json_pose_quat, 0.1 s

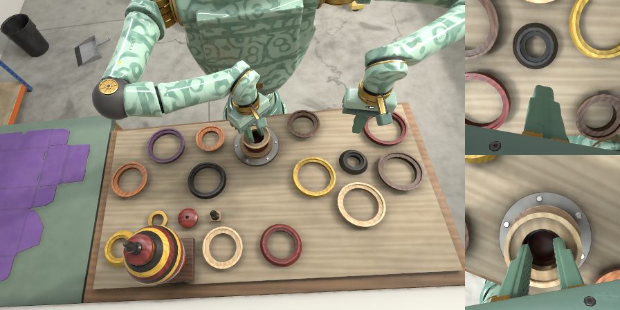R 357 -11 945, 17 12 -98, 58 -82 0, 27. L 392 263 990, 14 -3 -99, -26 -97 -1, 0. Base. Camera 771 -21 1679, -43 -8 -90, 5 99 -11
{"right": {"position": [0.357, -0.011, 0.945], "rotation": [0.031, -0.947, -0.302, -0.100], "gripper": 0.027}, "left": {"position": [0.392, 0.263, 0.990], "rotation": [0.006, 0.989, -0.129, 0.071], "gripper": 0.000}, "base": [0.000, 0.000, 0.000]}

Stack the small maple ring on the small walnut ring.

{"right": {"position": [0.356, -0.011, 0.942], "gripper": 0.032}}
